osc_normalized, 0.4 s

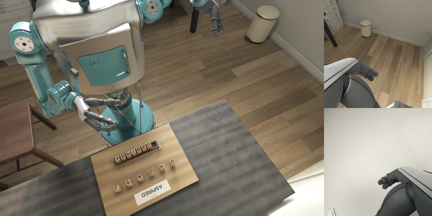R 461 -16 1162, 36 92 -16, 88 -28 39, 96, tips 15 -12 123, 21 106 124, 4 106 125. L 276 449 1193, 64 17 -75, 64 -66 40, 96, tips 15 12 123, 21 -106 124, 4 -106 125. Base. Camera 785 14 1675, -48 19 -86, 37 93 0

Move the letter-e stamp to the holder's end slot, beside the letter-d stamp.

[0.000, 0.000, 0.000, 0.000, 0.000, 0.000, -1.00, 0.000, 0.000, 0.000, 0.000, 0.000, 0.000, 0.000, 0.000, 0.000, 0.000, 0.000, 0.000, 0.000, 0.000, 0.000, -1.00, 0.000, 0.000, 0.000, 0.000, 0.000, 0.000, 0.000, 0.000, 0.000, 0.019, 0.264, 0.068]
